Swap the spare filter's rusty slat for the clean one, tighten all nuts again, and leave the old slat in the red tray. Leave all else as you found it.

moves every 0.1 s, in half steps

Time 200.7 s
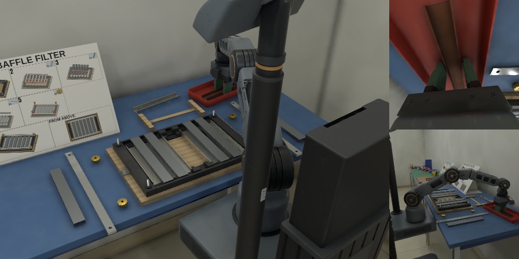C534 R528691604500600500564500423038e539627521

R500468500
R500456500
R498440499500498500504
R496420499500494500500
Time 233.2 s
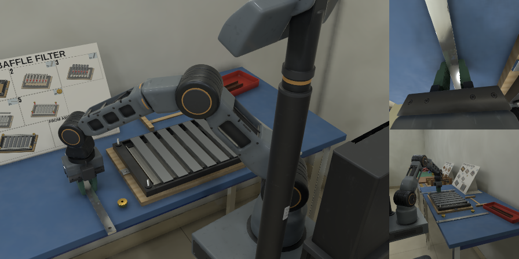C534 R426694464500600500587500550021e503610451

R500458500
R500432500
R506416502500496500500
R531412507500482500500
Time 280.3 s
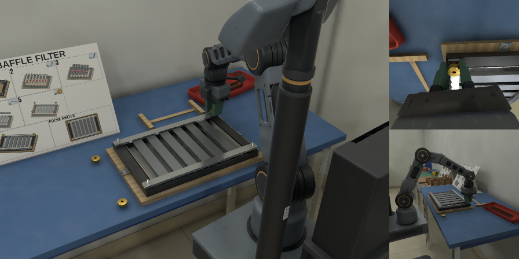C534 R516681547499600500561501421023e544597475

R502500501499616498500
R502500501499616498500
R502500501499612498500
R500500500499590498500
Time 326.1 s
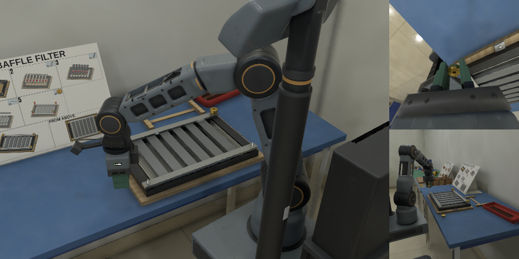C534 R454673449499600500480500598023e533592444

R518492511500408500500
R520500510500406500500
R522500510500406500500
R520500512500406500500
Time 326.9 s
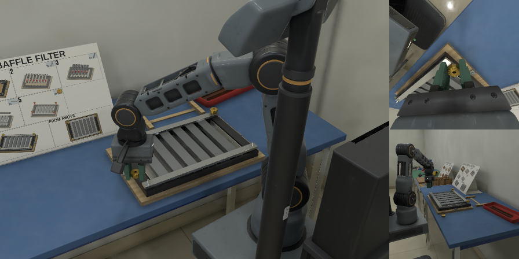C534 R462673454500600500400500495023e540591444

R520498512500406500500
R520500510500406500500
R520500510500408500500
R518500509498418499500
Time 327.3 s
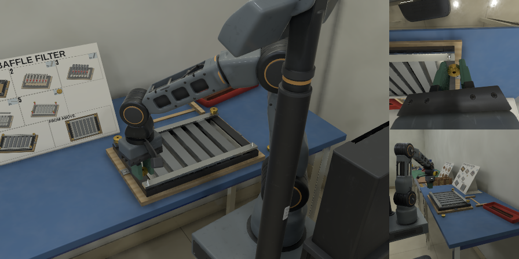C534 R467672456499600500427500431023e544590444

R514502508498432499500
R509512505500456500500
R505522504500478500500
R502524501500490500500
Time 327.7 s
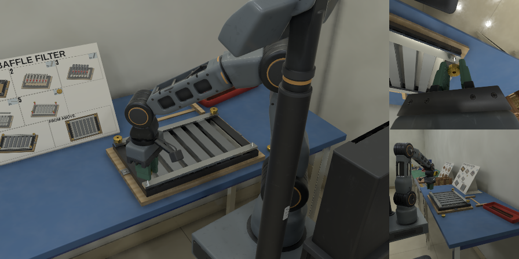C534 R469675457500600500456500410023e545590444

R500518500
R500514500
R500512500
R500508500
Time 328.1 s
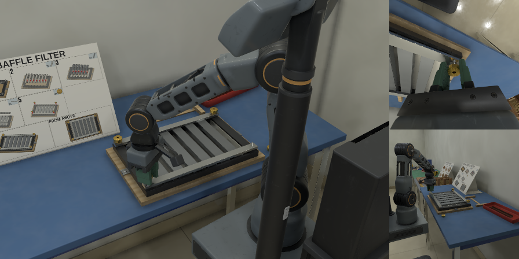C534 R469679457500600500458500409023e543590444

hold
hold
hold
R500504500
R500510500500508500500
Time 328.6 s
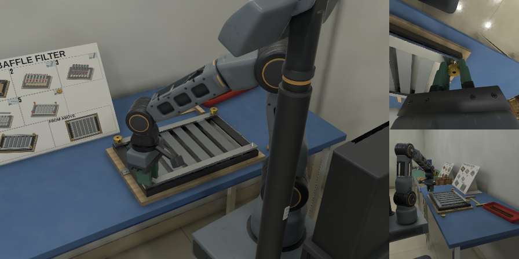C534 R469679457500600500458500409023e543590444

R500508500500546500500
R500502500500588500500
R500502500501608498500
R500502500502612499500
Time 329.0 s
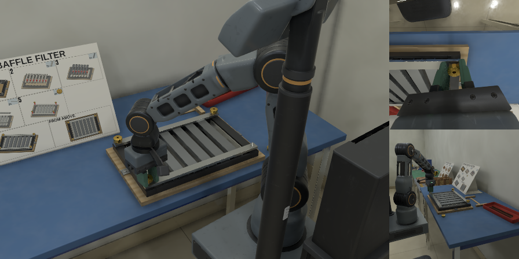C534 R469680457500600500416499445023e542590444

R500502500502612499500
R499502502501612498500
R499502502501612498500
R499502502501612498500
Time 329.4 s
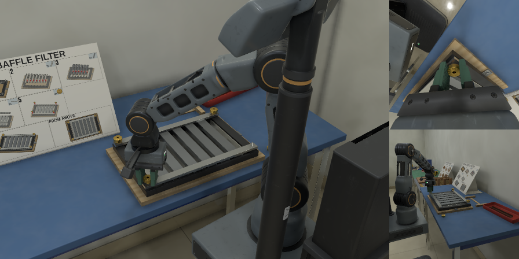C534 R469680457499600500404499526023e542590444

R499502502501612498500
R499502502501612498500
R499502502501612498500
R499502502501612498500
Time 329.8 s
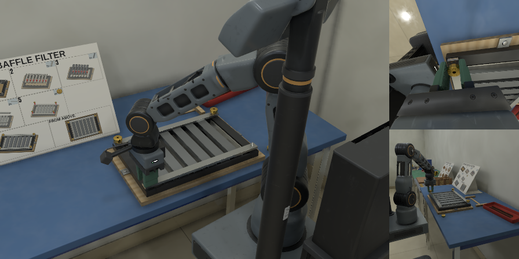C534 R468680457499600500456500590023e542590444

R499502502501612498500
R501502502501610498500
R501502502501610498500
R501502502501612498500
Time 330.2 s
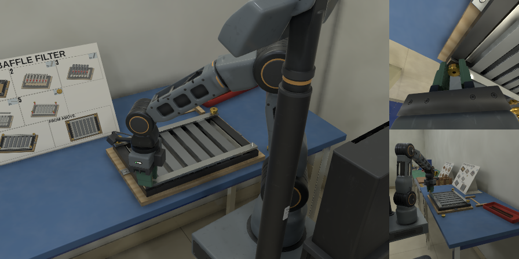C534 R468680458499600500528500596023e542590444

R501502502501612498500
R502502501501612498500
R502502501501612498500
R502502501501612498500
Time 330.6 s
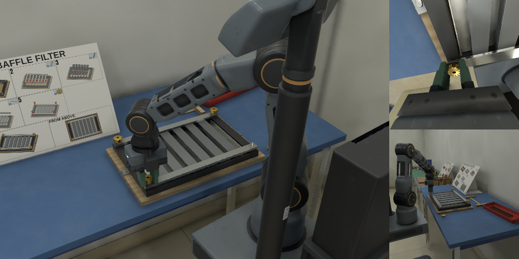C534 R469680458499600500594501533023e542590444

R502502501501612498500
R502502501501612498500
R502502501501612498500
R502502501501610498500
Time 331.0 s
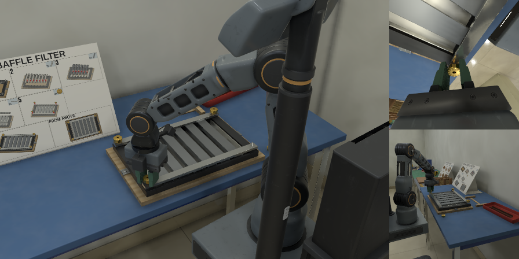C534 R469680458499600500587501451023e543590444

R502502501501610498500
R500502500501604498500
R500502500501566498500
hold
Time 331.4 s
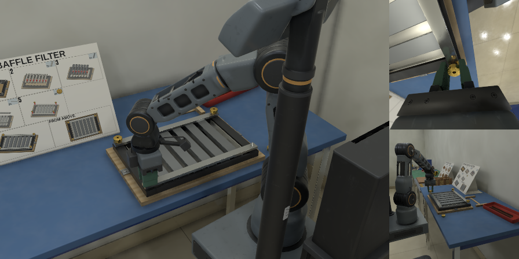C534 R469680458499600500535500406023e543590444

hold
hold
R500502500501500498510
hold
hold
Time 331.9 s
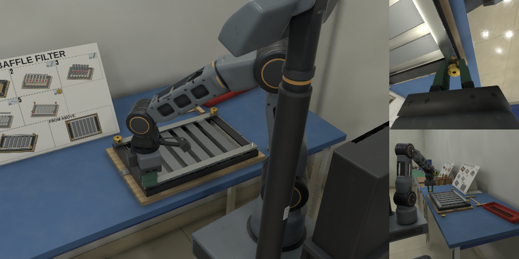C534 R469680458499600500533500406023e542590444

hold
hold
hold
R500498500500474500500
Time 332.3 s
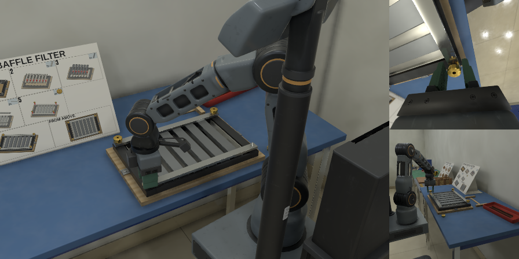C534 R469681458500600500534500406033e542590444

R500500500498428499500
R500500500498398499500
R500500500499390502500
R500498500499388502500
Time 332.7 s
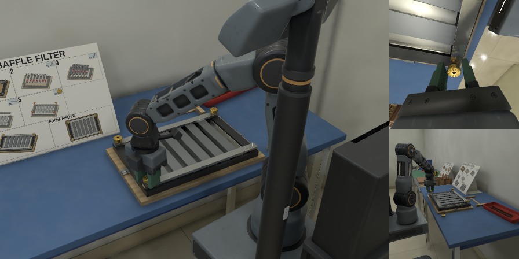C534 R469681458500600500579500438033e542590444

R500498500498388499500
R499500502498388499500
R500500500500390500500
R500500500500390500500
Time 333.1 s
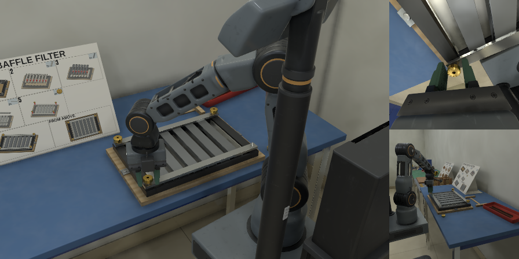C534 R469681458500600500596500528033e542590444

R500500500500388500500
R500500500498388499500
R500500500498388499500
R500500500500390500500
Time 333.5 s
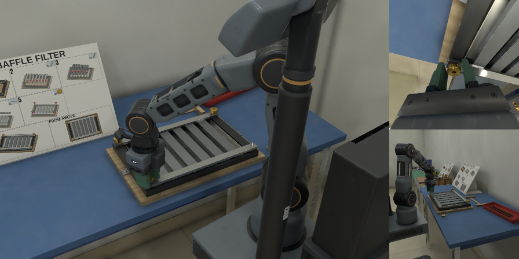C534 R469681457500600500542500591033e542590444

R500500500499390502500
R500500500498388499500
R499500502500388500500
R500500500500388500500
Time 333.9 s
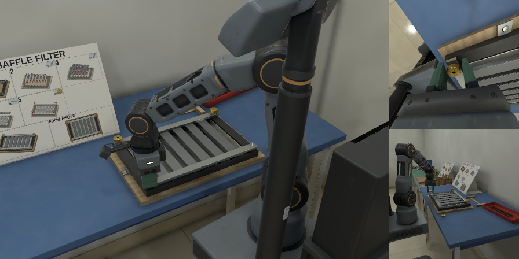C534 R469681458500600500460500592033e542590444

R502498501500388500500
R500500500498388499500
R500500500498390499500
R500500500500390500500
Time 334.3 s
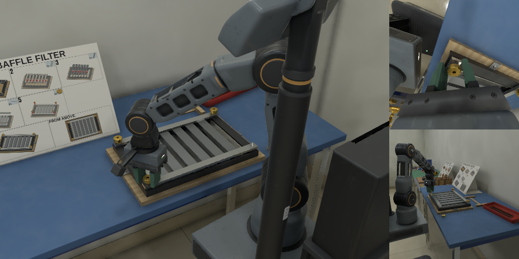C534 R469681458500600500405500531033e542590444

R500498500499388502500
R500500500498388501500
R500500500498388499500
R500500500500388500500
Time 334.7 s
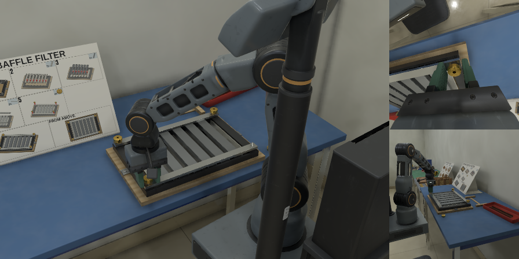C534 R469680458500600500414500450033e542590444

R500500500500390500500
R500500500500414500467
R500500500500458500500
hold
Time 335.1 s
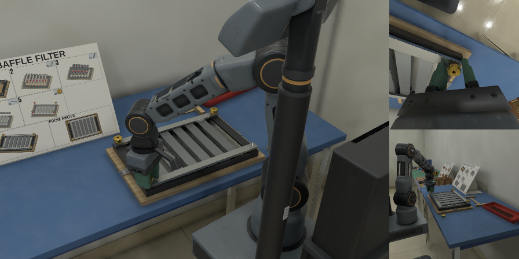C534 R469680457500600500458500409033e542590444

hold
hold
hold
R500500500500526500500
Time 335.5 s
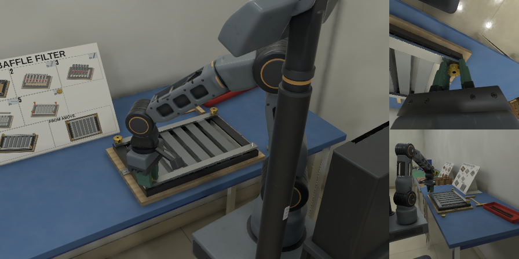C534 R469680457500600500458500409023e542590444

R500500500500570500500
R499500502500600500500
R499500502500610500500
R499500502502612501500
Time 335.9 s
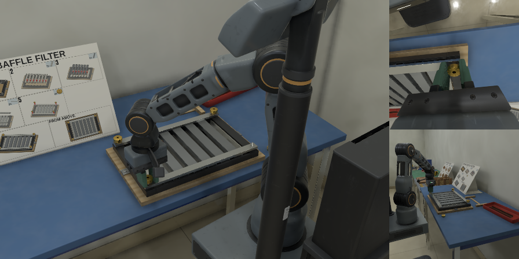C534 R469680457500600500411500454023e542590444

R499500502502612501500
R499500502502612501500
R499500502502612499500
R500500500501612498500
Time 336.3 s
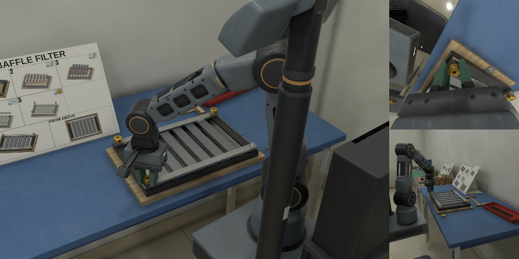C534 R469681457500600500407500537023e542590444

R500500500501612498500
R502500501502610499500
R502500501501610498500
R502500501501612498500
